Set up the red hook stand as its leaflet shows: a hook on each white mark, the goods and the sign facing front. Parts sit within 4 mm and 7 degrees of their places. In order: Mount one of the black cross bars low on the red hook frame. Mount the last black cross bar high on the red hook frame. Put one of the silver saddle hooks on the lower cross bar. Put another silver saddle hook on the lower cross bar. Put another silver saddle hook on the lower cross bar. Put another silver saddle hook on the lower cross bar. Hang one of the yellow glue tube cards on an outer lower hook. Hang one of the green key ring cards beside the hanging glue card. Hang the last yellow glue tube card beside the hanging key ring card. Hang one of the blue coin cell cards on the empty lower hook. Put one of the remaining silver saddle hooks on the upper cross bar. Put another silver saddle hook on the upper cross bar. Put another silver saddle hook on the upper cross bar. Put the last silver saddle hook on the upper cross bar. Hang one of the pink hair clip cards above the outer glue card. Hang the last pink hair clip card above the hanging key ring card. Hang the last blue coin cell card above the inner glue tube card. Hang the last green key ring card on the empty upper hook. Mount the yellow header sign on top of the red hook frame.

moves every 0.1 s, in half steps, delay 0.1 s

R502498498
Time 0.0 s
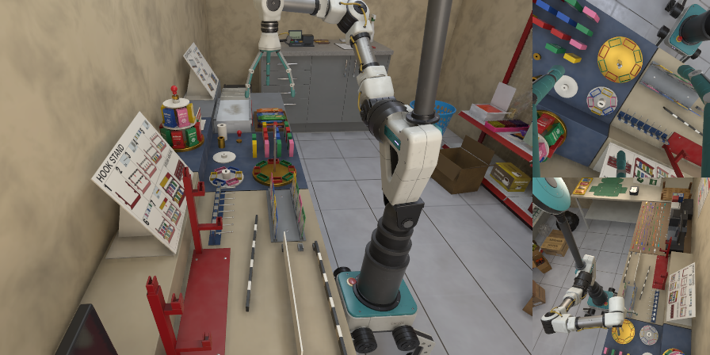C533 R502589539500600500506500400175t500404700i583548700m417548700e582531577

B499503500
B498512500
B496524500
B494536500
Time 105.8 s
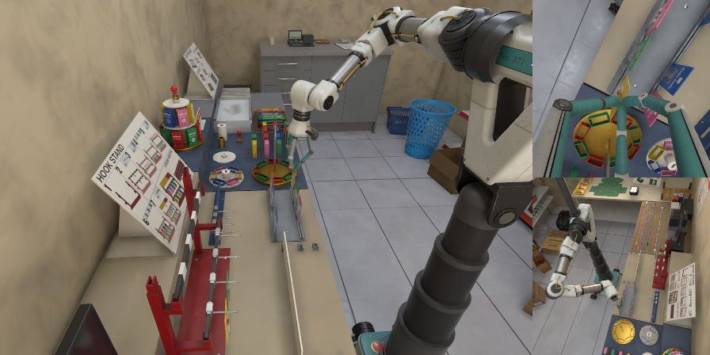C533 R525651504493600500400493494000t500493699i504503699m496503699e604534535

R430410451
R430418433
R437436410500500498500e429526484
R446454393
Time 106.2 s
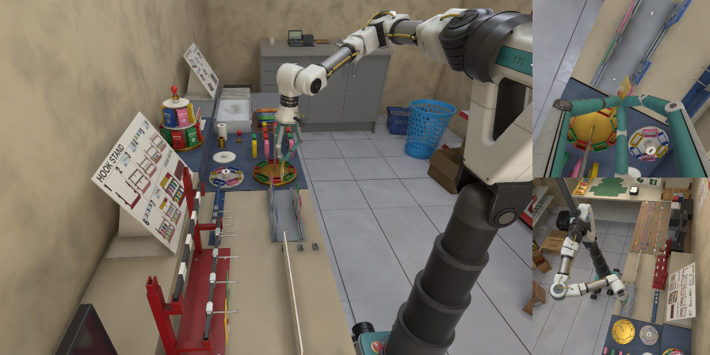C533 R513637495494600500400494494000t500493699i505503699m496503699e598536534

R457476381502500498500
R468494373
R473506370502500498500
R477512370500500498500
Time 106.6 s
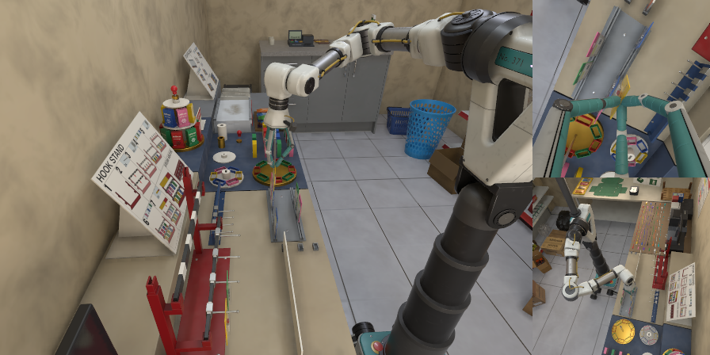C533 R506633474495600500400495494000t500493699i505503699m496503699e583542529

R479516370
R480516372
R481516371e418538437
R481514369500500500500
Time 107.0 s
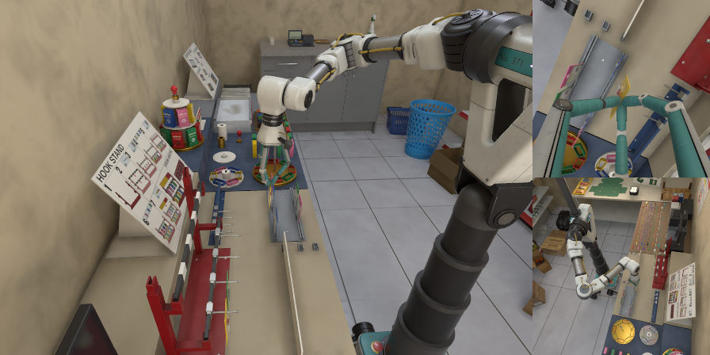C533 R501636452497600500400497494000t500493699i505503699m496503699e567551519

R479514370
R480518372500500498500
R478520372
R478526374e434532408
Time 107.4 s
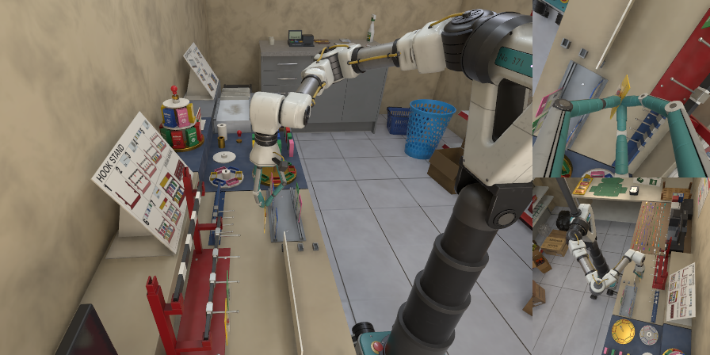C533 R498639429498600500400498494000t500493699i505503699m496503699e552558505

R474530374
R472536379500500500500
R471538385
R471536397
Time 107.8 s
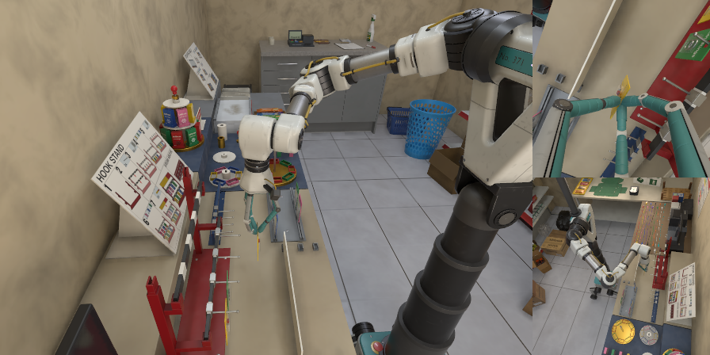C533 R493645409498600501400498494000t500493699i505503699m496503699e541564487

R471526423
R471516452
R479506479
R489500492
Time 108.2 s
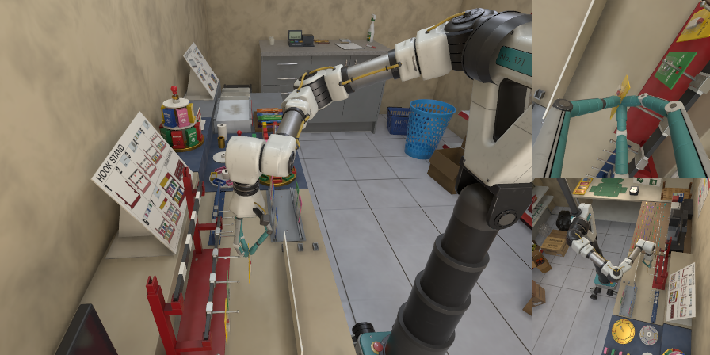C533 R487650394499600501400499494000t500493699i505503699m496503699e535568472

hold
hold
hold
R492498497
R481498497
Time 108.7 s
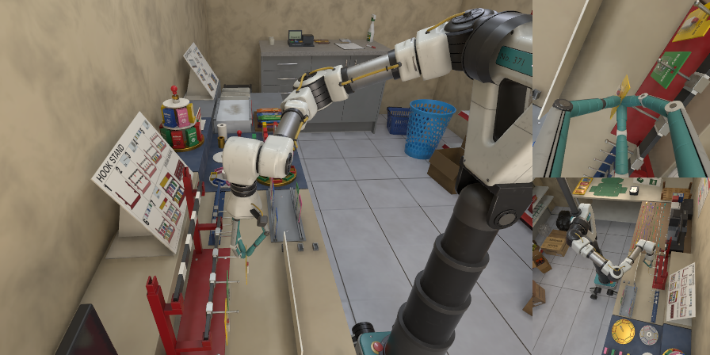C533 R486651393498600500400498494000t500493699i505503699m496503699e535568471

R471498496
R467498495
R465498497e487488482
R465498497
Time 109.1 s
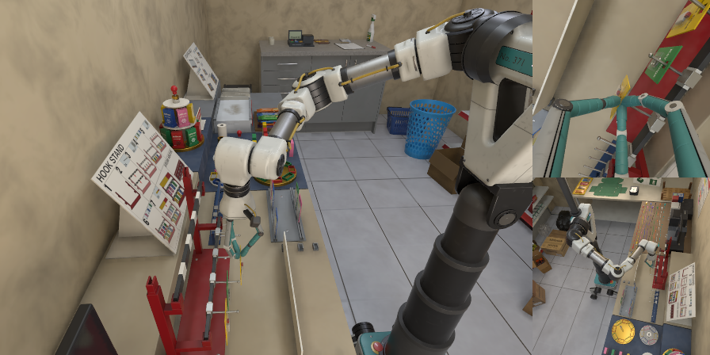C533 R481651393498600500400498494000t500493699i505503699m496503699e533568469

R467500497
R473502496
hold
R495498497
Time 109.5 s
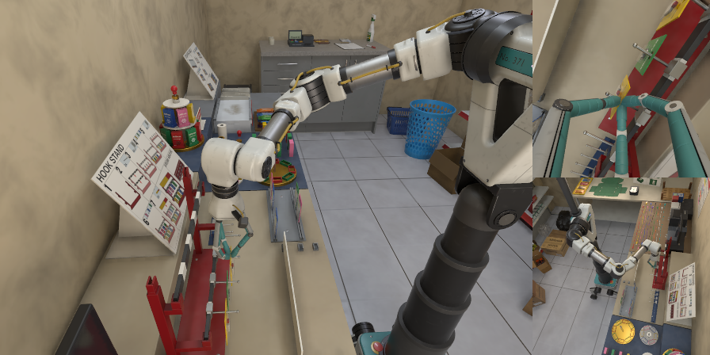C533 R476651393498600500400498494000t500493699i505503699m496503699e531566465

hold
hold
hold
Rt500508498i491494496m510494496
R502496500t500503499i497498499m503498499
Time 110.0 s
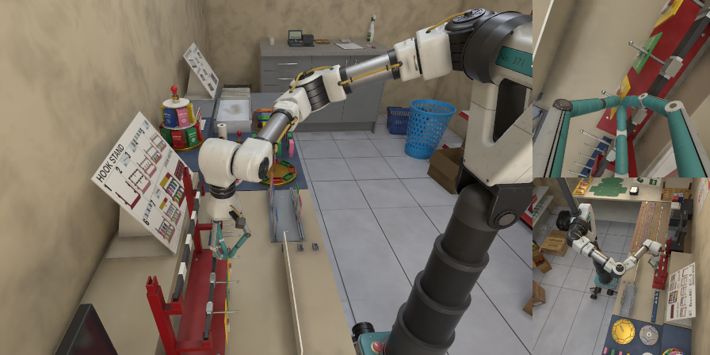C533 R474651392498600500400498494000t500493699i504503699m496503699e531566464

Rt500499500i501500500m499500500
R502494498t500499500i501500500m499500500
R504480499t500498500i501501500m498501500
R508464503t500498500i502501500m498501500
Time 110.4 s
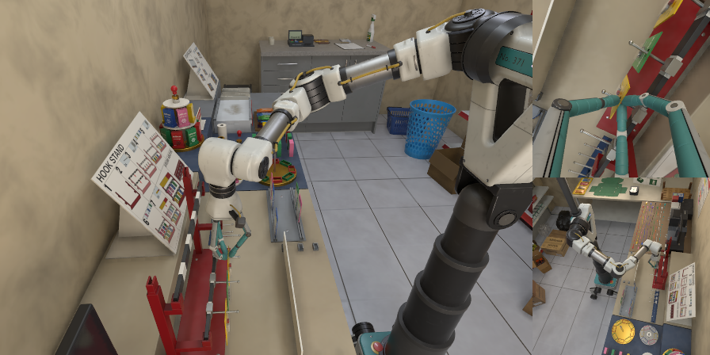C533 R474651393498600500400498494003t500491699i506504699m494504700e531566465

R523456523t500494500i506503500m494503500
R539460545t500489500i511505500m489505500
R556474577t500490500i511506500m489505500
R564486596500500502500i507504500
